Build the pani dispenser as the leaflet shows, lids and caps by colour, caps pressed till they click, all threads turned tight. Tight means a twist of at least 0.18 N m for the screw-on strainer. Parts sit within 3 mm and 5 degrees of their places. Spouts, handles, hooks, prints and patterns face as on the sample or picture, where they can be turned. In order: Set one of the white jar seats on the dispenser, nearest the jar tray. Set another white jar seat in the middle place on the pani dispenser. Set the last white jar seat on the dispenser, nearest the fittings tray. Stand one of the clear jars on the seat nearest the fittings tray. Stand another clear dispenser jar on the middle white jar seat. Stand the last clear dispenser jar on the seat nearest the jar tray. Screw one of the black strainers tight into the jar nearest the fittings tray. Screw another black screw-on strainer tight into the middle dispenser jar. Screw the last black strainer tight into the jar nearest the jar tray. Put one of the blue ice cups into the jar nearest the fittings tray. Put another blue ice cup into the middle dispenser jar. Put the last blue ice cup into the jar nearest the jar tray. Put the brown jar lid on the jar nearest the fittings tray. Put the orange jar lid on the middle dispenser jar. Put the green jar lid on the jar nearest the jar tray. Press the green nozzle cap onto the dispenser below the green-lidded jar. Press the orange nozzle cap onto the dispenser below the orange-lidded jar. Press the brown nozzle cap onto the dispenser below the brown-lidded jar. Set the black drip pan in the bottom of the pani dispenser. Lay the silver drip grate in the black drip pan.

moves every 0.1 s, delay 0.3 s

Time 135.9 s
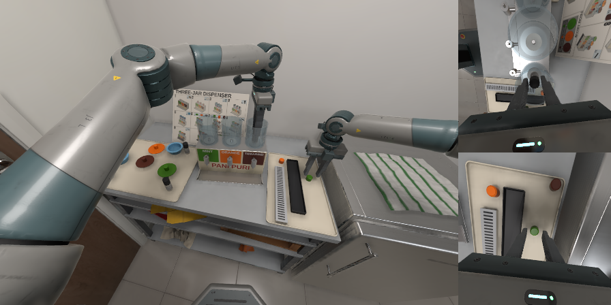C542 R591634367500600500598500479040e641545302 L526590388500600500488500599034e452522343 E502542

L499498499500435499500
L498499499500436499500
L499499499500436500500
L498499498500436500500
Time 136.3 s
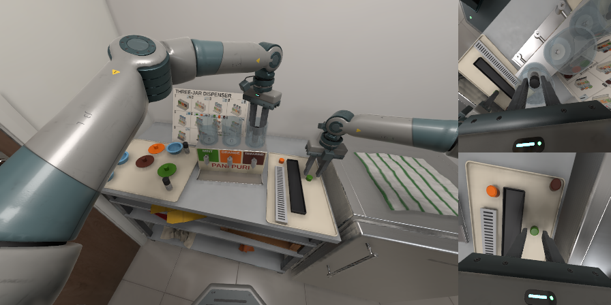C542 R591634367500600500598500479040e641544302 L526590388500600500421500562034e453519342 E502542

L499499498500436500500e508490495
L499499499500436500500
L499499499500435500500
L499499499500435500500
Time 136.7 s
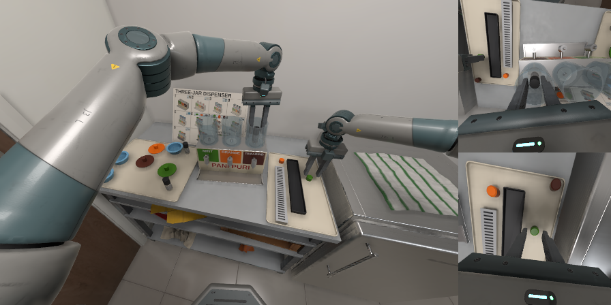C542 R591634367500600500598500479040e641544302 L526590388500600500401500488034e454516341 E502542

L499499498500436500500
L499499498500436499500
L498498499500436499500
L498498499500436500500
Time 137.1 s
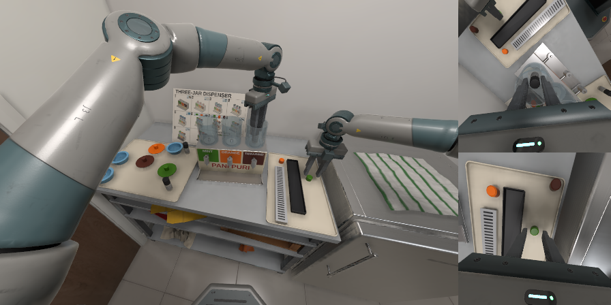C542 R591634367500600500598500479040e641545302 L526590388500600500438500421034e456511339 E502542

L498499499500447500500
L500499499500468500500
hold
hold
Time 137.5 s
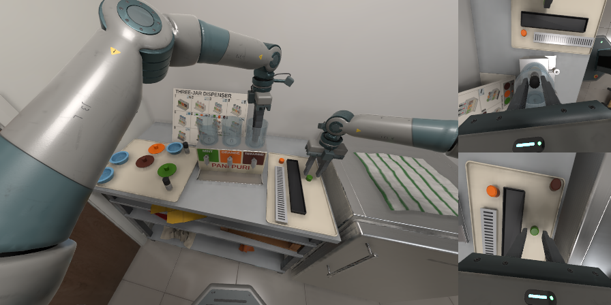C542 R591634367500600500598500479040e641545302 L525590388500600500511500401034e458507337 E502542

L498499499500500500485
hold
hold
hold
